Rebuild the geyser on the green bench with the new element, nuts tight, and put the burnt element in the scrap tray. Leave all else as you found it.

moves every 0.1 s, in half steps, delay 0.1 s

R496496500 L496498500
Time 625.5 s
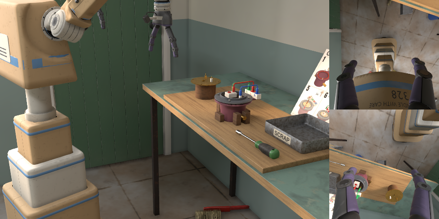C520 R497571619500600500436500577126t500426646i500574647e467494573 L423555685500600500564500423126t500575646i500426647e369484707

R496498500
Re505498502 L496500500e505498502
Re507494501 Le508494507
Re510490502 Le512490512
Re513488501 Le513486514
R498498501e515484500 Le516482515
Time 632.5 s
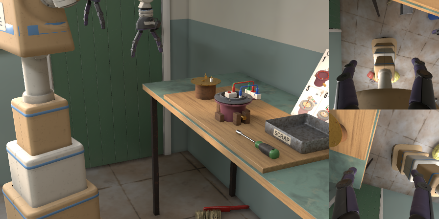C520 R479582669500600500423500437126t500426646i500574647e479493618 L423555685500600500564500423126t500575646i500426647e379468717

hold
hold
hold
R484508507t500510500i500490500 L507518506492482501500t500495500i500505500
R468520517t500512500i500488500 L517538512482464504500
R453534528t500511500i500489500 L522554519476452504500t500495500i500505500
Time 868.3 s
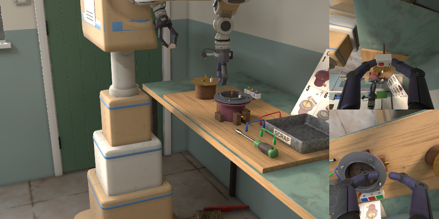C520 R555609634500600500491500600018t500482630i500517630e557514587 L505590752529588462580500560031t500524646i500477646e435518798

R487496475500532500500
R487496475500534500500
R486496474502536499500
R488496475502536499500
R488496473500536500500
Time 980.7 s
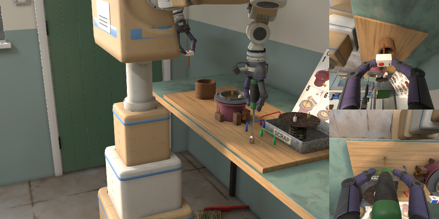C520 R571604557501600500465500593039t500472646i500528646e565510510 L526590707529588461580500560031t500524646i500477646e456517754

hold
Rt500504500i500496500
Rt500504500i500496500
Rt500504500i500496500
Rt500504500i500496500
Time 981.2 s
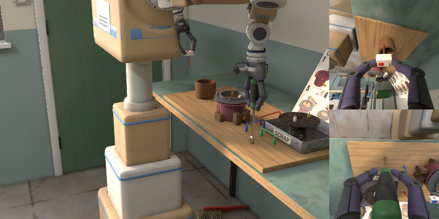C520 R571604557501600500465500593028t500478646i500523646e565510510 L526590707529588461580500560031t500524646i500477646e456517754

Rt500504500i500496500
Rt500504500i500496500
Rt500504500i500496500
Rt500501500i500498500
Rt500503499i500494498
hold
Rt500505498i500492497
R497504499i500493498
R497508499
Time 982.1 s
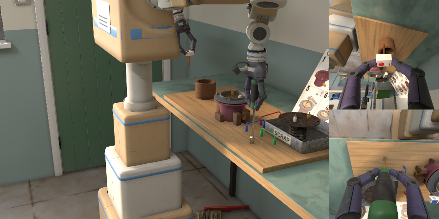C520 R571604557501600500465500593019t500482646i500518646e565510510 L526590707529588461580500560031t500524646i500477646e456517754

R499508498i500492498
R499506498
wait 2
Rt500511496i500484494
Rt500519492i500472487
Rt500525488i500464481
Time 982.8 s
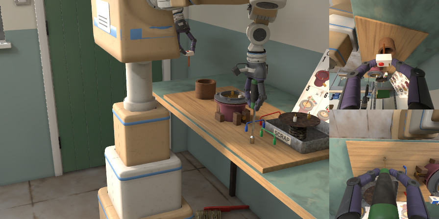C520 R571605557501600500465500594016t500484645i500517646e566511511 L526590707529588461580500560031t500524646i500477646e456517754

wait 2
R497498499i500465481
R497492499
R499482498
R497468499
R497450499
R496434500e492462497
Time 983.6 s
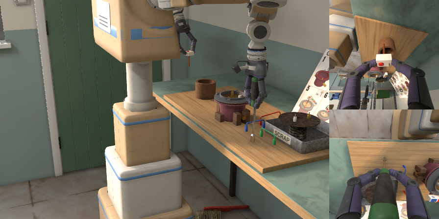C520 R571602557501600500465500593016t500484645i500517646e565509510 L526590707529588461580500560031t500524646i500477646e456517754

R497420499e489444500
R498410501e486430502
R496408506498498501500e485426507
R492416512498488501500e487430515
R488440527498456501500e499442531
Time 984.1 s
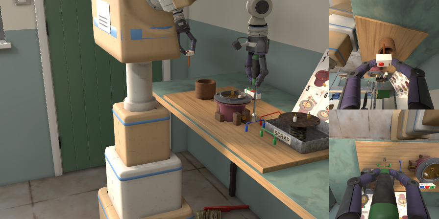C520 R571583558501600500464500593016t500484645i500517646e561496509 L526590707529588461580500560031t500524646i500477646e456518754

R482472543498420501500e515462548
R480490557498396501500e525474561
R476496564498390501500e527478569
R473498567498386501500e526480576
R472498565498386501500e522482578
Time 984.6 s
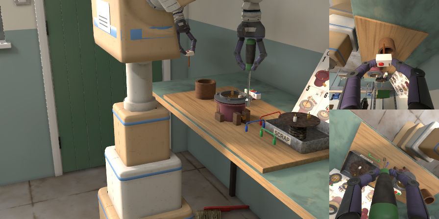C520 R567575569501600499413502550016t500484645i500517646e564485521 L526590707529588462580500560031t500524646i500477646e456518754

R474496564498388501500e519486575
R475496566500386500500e514488575
R474498564500388500500e511490572
R474498564500386500500e506492572
R474498564500386500500e504494571
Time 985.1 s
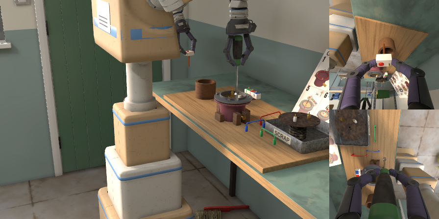C520 R561575587502600498412501453016t500484645i500517646e569481540 L526590707529588462580500560031t500524646i500477646e456517754

R474498564500388500500e501496565
R474498564500386500500e501504565
R476498564502386499500e499506560
R476498564503388501500e493502558
R476498564503386501500
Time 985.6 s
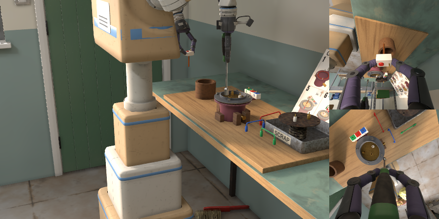C520 R555575604503600500492501400016t500484645i500517646e569480558 L526590707529588461580500560031t500524646i500477646e456517754

R475498562502388499500
R476496559502392499500
R480496548502414499500
R486498533503438501500
R493498514502466499500
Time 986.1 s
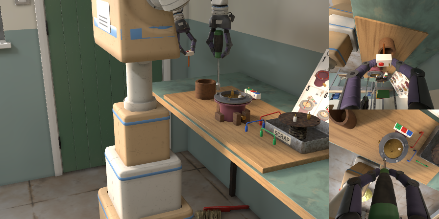C520 R549575620501600503575501434016t500484645i500517646e565480572 L526590707529588461580500560031t500524646i500477646e456517754

hold
hold
hold
R497496499501500502500
hold
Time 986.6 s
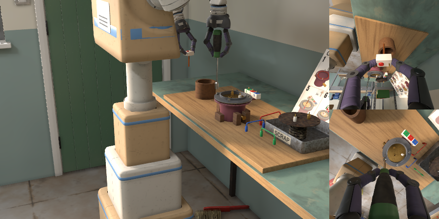C520 R549575622501600503584501446016t500484645i500517646e565480574 L526590707529588461580500560031t500524646i500477646e456517754

R499500494504492500500
R504504485513478499500
R505506478517466499500e519506450
R508508474522458499500e520510438
R508508474522458499500
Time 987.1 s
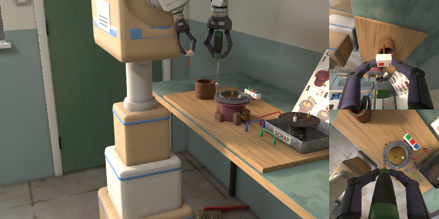C520 R549576621500599510591505458016t500484645i500517646e567481568 L526590707529588461580500560031t500524646i500477646e456518754

R507508477522460499500
R503508483515470500500
R502508490
R498508496
R499506498
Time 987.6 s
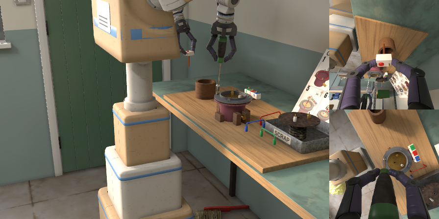C520 R551579617495597524599508487016t500484645i500517646e571485555 L526590707529588461580500560031t500524646i500477646e456518754

R499504498500500500500
R498504496500498500500
R498504496502494499500
R500500500501492497500
R502500504501490497500
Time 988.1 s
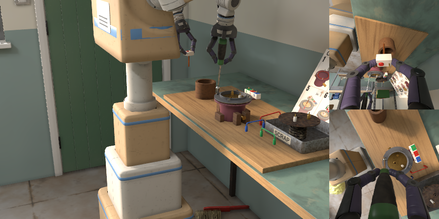C520 R551581617495597524599508489016t500484645i500517646e572487555 L526590707529588461580500560031t500524646i500477646e456518754

R503500507501488497500
R501498506499492498500
R499496507496502500500
R498498510494510501500
R497498512491514500500
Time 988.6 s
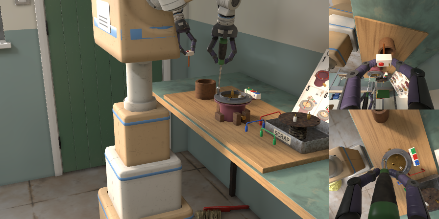C520 R552581619495597522600506495016t500484645i500517646e572486558 L526590707529588461580500560031t500524646i500477646e456518754

R495498513489516500500
R497498512489516500500
R497498512489516500500
R497500512491514500500
R496500511491514500500
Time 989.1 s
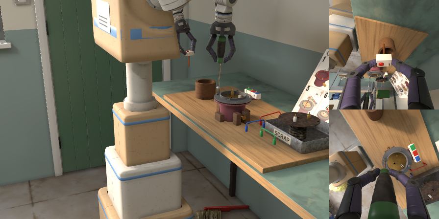C520 R551581622497599513598506481016t500484645i500517646e569485568 L526590707529588461580500560031t500524646i500477646e456518754

R495502509491514500500
R494504507493510499500
R495504502495506498500
R497502497497504499500
R496500495498502501500
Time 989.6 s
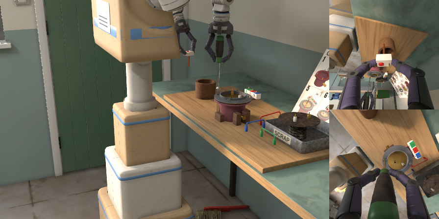C520 R551581625499600506596503472016t500484645i500517646e566484575 L526590707529588461580500560031t500524646i500477646e456518754

hold
R498498496
hold
R498498496500524500500t500520490i500469485
R498498496500570500500t500518492i500473488
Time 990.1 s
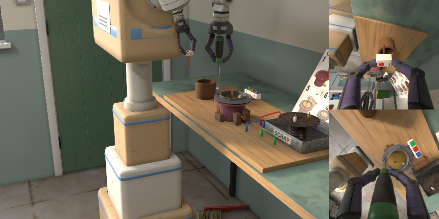C520 R550581625499600505595503470016t500484645i500517646e566485576 L526590707529588461580500560031t500524646i500477646e456518754

R497498497500606500500t500516493i500475489
R497498499500618500500t500515494i500477490e500510511
R497498499500620500500t500514494i500478491
R499496498500620500500i500479491
R499498498500620500500t500514494i500480492
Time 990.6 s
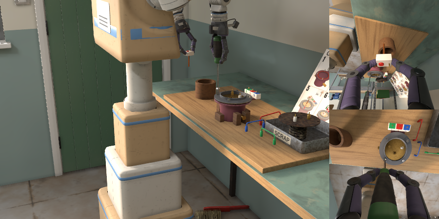C520 R550582625503600504532502405017t500484645i500517646e567487577 L526590707529588461580500560031t500524646i500477646e456517754

R499498498500620500500
R499498498500620500500t500513495e493500514
R499496498500622500500i500481493e489490514
R498496496500622500500
R498498496500622500500e493496510
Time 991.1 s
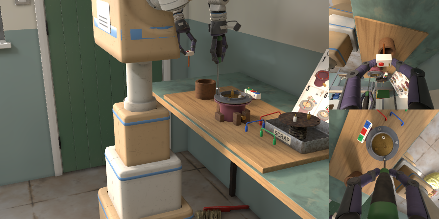C520 R550581625504600499433502426017t500484646i500517646e566488580 L526590707529588461580500560031t500524646i500477646e456518754

R501498497500618500500t500513495
R500496496500618500500e499506507
R498496496500618500500e497498503
R498498496500618500500
R500498496500620500500e505510498
